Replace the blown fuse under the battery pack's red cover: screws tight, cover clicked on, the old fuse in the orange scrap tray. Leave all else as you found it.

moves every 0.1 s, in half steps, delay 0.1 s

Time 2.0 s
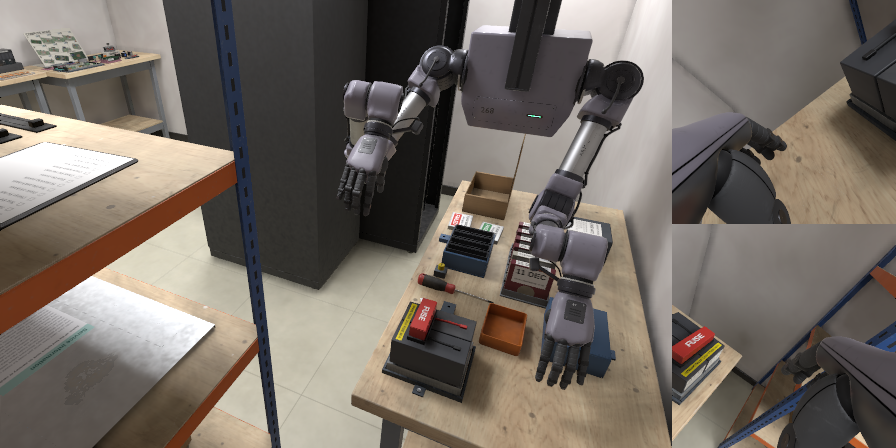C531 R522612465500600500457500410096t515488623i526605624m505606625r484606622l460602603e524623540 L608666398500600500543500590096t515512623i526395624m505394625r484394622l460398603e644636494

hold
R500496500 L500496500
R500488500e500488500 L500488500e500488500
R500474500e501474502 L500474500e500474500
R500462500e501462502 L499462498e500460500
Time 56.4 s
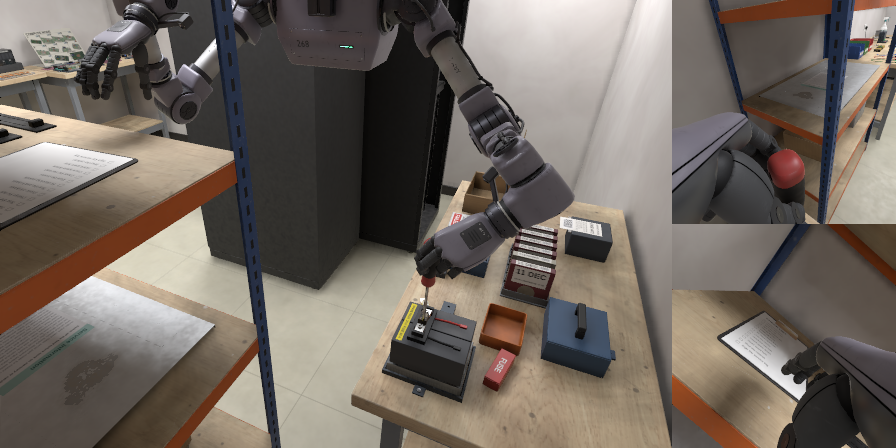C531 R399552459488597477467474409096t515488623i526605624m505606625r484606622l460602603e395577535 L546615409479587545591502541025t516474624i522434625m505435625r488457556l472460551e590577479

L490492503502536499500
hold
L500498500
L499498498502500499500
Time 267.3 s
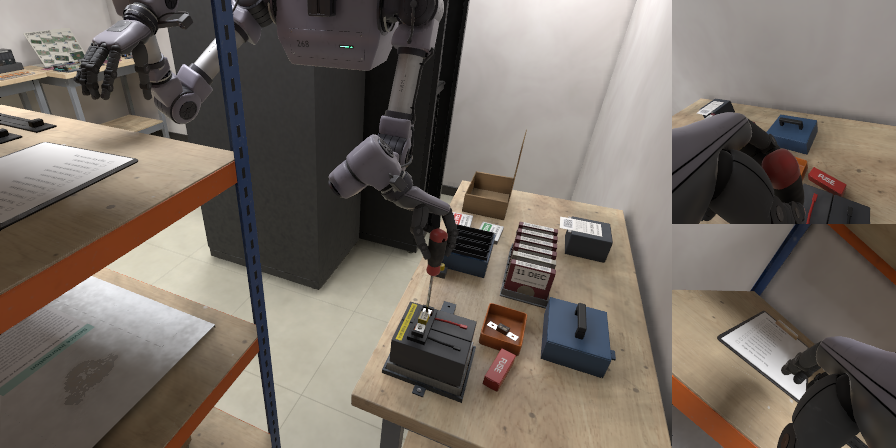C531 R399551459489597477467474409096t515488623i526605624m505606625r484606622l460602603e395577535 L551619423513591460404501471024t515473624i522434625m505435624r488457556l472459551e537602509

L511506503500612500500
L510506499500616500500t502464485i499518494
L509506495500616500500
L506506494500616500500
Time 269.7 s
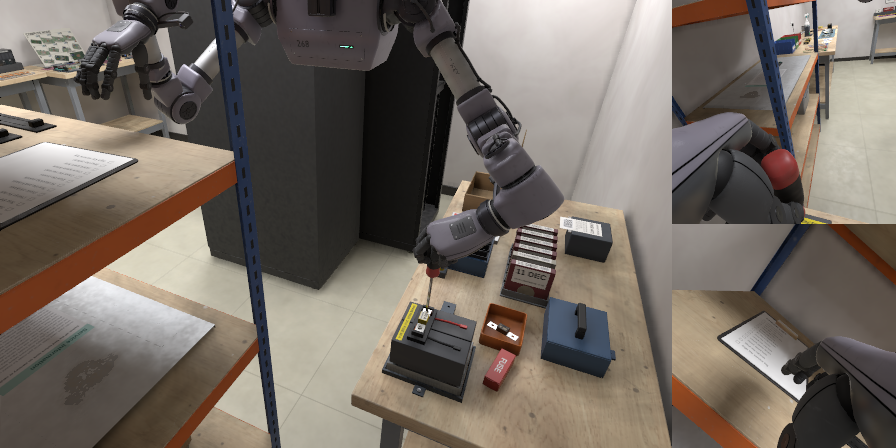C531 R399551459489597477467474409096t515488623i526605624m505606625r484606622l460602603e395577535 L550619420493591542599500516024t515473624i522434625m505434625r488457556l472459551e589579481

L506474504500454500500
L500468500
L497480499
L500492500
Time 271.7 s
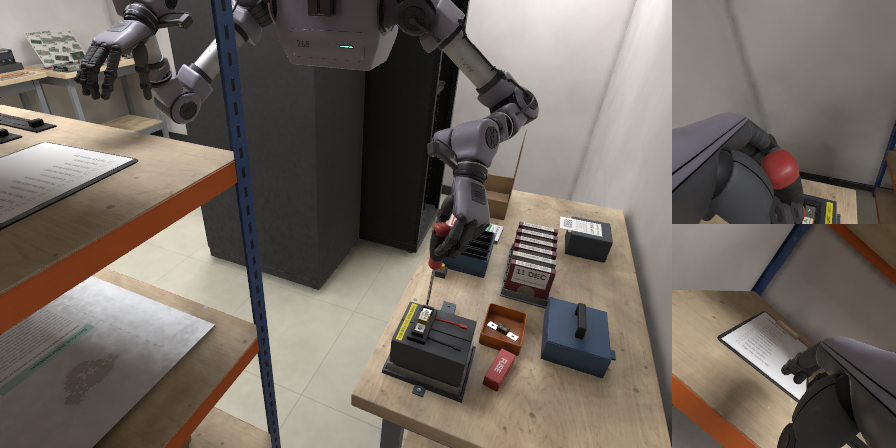C531 R399551459489597477467475409096t515488623i526605624m505606625r484606622l460602603e395577535 L552614421459591490475500597024t515473624i522433625m505434625r488457556l472459551e614576518

L496502508499402498500
L494502508502396499500
L490502507502388499500
L487502506502384499500
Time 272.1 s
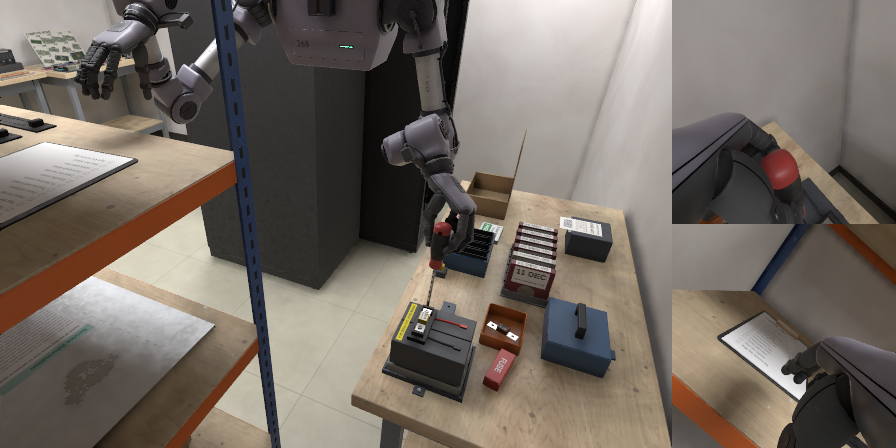C531 R399551459489597477467474409096t515488623i526605624m505606625r484606622l460602603e395577535 L552614422475590465418500557024t515473624i522433625m505434625r488457556l472459551e571603526

L487502504501380497500
L486500502501380497500
L490498501499412498500
L496496499499458498500
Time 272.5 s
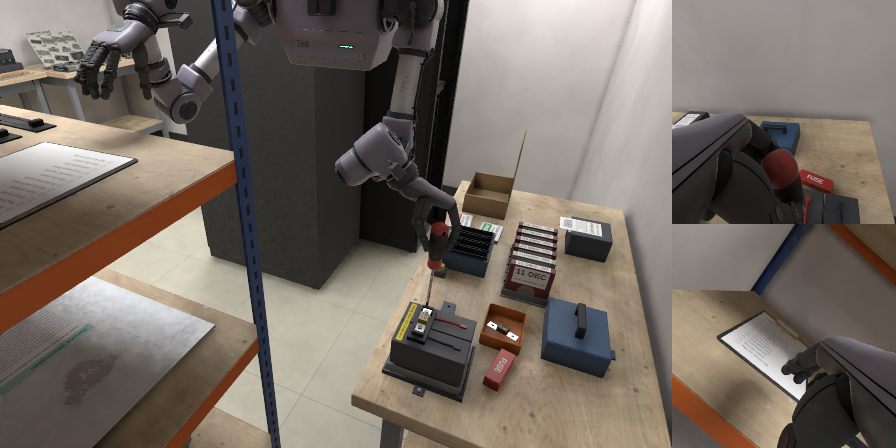C531 R399551459488597477467474409096t515488623i526605624m505606625r484606622l460602603e395577535 L551615423509590458402500478024t515473624i522433625m505434625r488457556l472459551e539603513

L501500502
hold
hold
hold
Lt506465485i499518494m500518491
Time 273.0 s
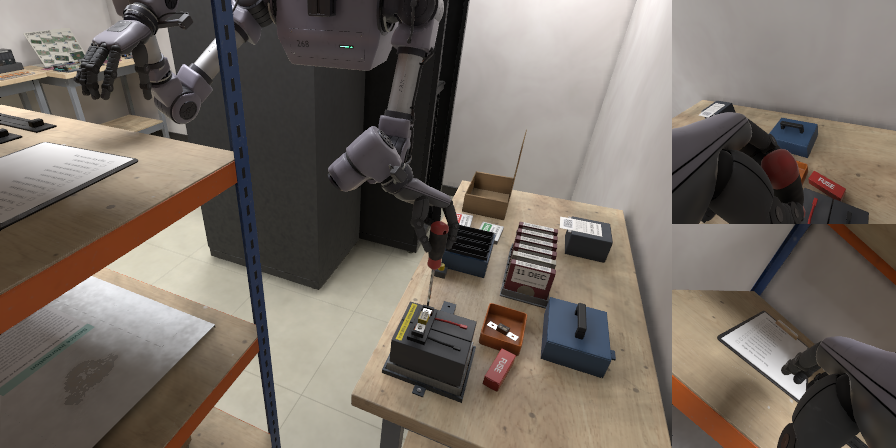C531 R399551459489597477467474409096t515488623i526605624m505606625r484606622l460602603e395577535 L551614423514590459405501469024t515473624i522433625m505434625r488457556l472459551e536602508

hold
hold
L501508502
L501516502
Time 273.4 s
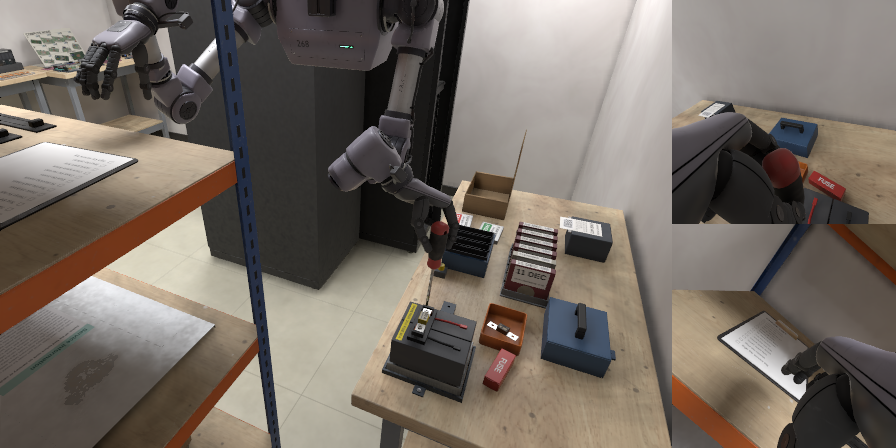C531 R399551459489597477467474409096t515488623i526605624m505606625r484606622l460602603e395577535 L551614423514590459405501469024t516473624i522433625m505435624r488457556l472459551e536602508

L501518502
L500514500
L500514500
L503514501500508500500
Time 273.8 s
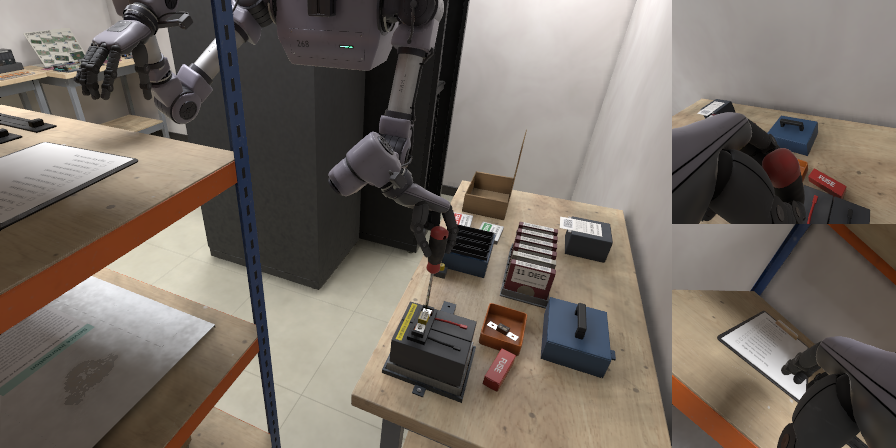C531 R399551459489597477467474409096t515488623i526605624m505606625r484606622l460602603e395577535 L551618423514590460405501469024t516473624i522433625m505435624r488457556l472459551e537602509

L504512501503546501500
L509510501503588501500t502465485i499519494m499517493
L511510501502610499500
L510510499500618500500
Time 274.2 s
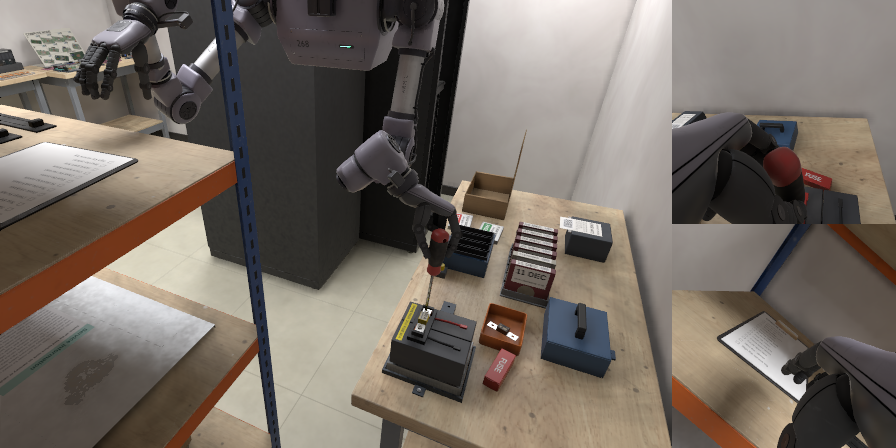C531 R399551459489597477467474409096t515488623i526605624m505606625r484606622l460602603e395577535 L551619422501591458400500499024t518473624i522433625m505435624r488457556l472459551e542604517

L509510495500618500500
L506510494500618500500
L503510495502614499500t500465485i499519493
L501510496502612499500
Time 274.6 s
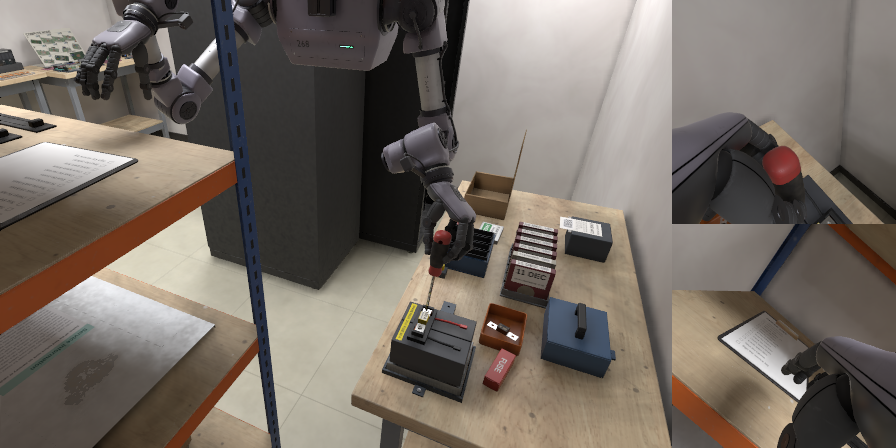C531 R399551459489597477467475409096t515488623i526605624m505606625r484606622l460602603e395577535 L552619421470591470432501573024t518473624i522433625m505435624r488457556l472459551e577601527

L499510496503606501500
L499510496503598501500
L499510496503594501500
L501512496502590499500
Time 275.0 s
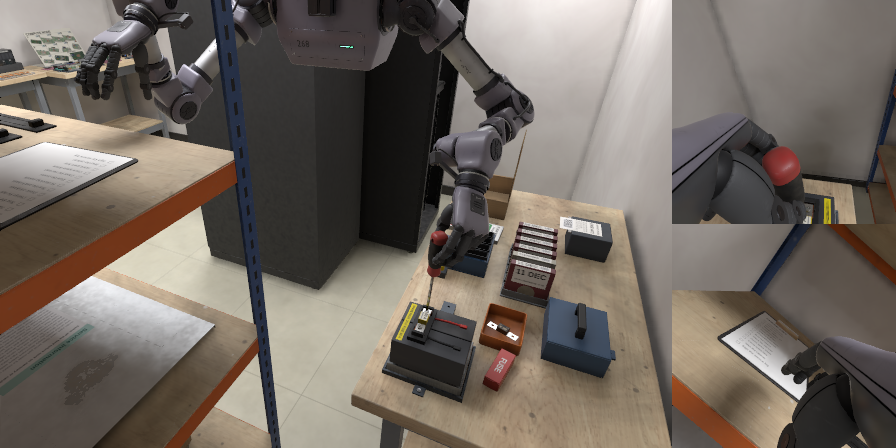C531 R399551459489597477467474409096t515488623i526605624m505606625r484606622l460602603e395577535 L551619420458591500500500600024t517473624i522433625m505435624r488457556l472459551e615575516

L499512496502586499500t500465486i499519494
L495512497502592499500
L492510501501598502500
L489510504501608502500
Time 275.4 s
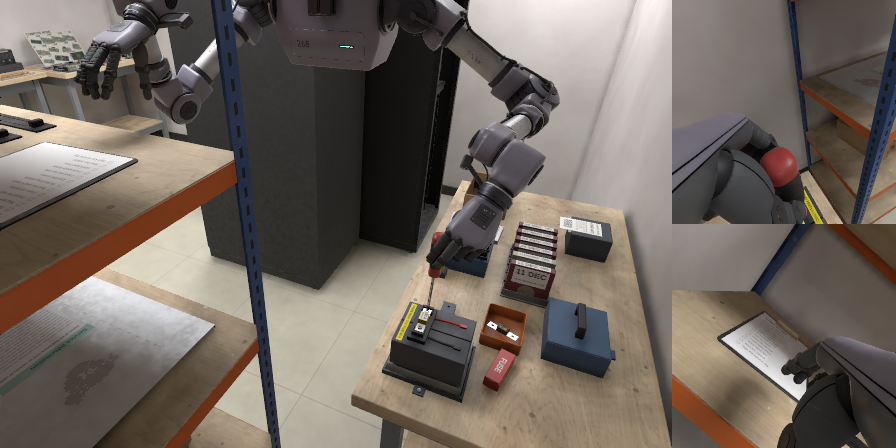C531 R399551459489597477467474409096t515488623i526605624m505606625r484606622l460602603e395577535 L551619419467591525559499581024t517473624i522433625m505435624r488457556l472459551e616568501

L487512504501616502500
L485510507503594501500
L490510507503552501500t503463484m500517493
hold
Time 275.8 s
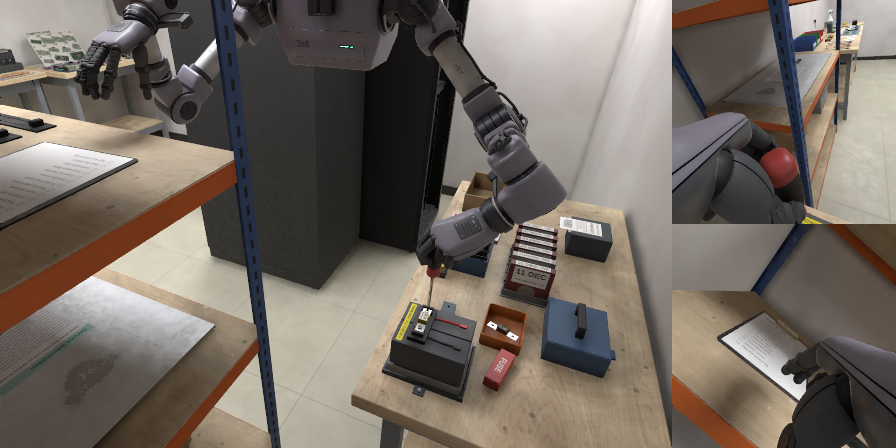C531 R399551458488597477467474409096t515488623i526605624m505606625r484606622l460602603e395577535 L550619420490591541598501521024t516473624i522433625m505434624r488457556l472459551e592579482

hold
hold
hold
hold
L504500505499470498500
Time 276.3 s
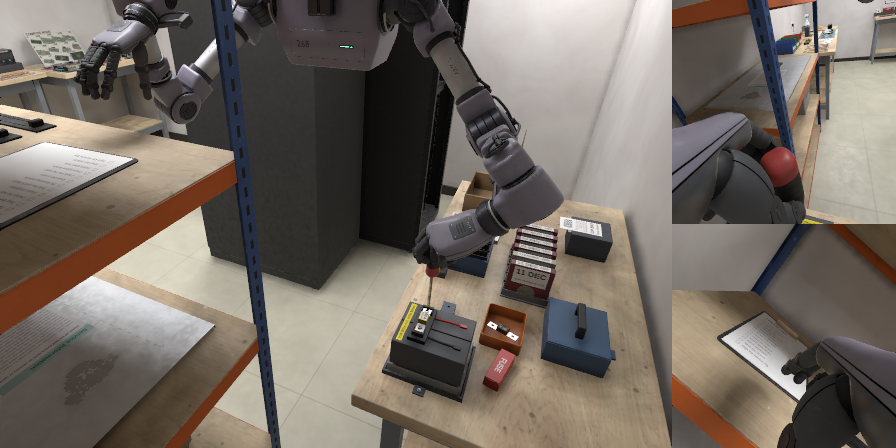C531 R399551459489597477467474409096t515488623i526605624m505606625r484606622l460602603e395577535 L550619420493591542599500515024t516472624i522433625m505434624r488457556l472459551e589579480

L508490504500444500500
L508478506500454500500
L500470500501480502500
L496478499
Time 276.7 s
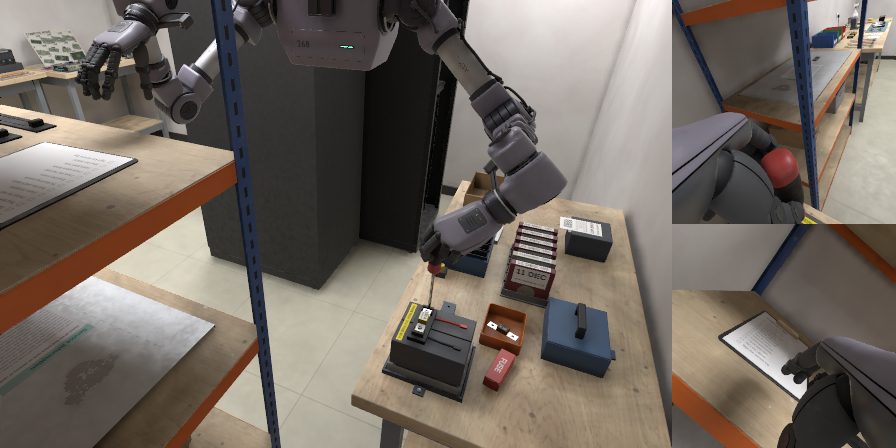C531 R399551459489597477467475409096t515488623i526605624m505606625r484606622l460602603e395577535 L551616421483591538591500540024t515473624i522433625m505434625r488457556l472459551e600576488

hold
hold
hold
hold
L506502500499456498500
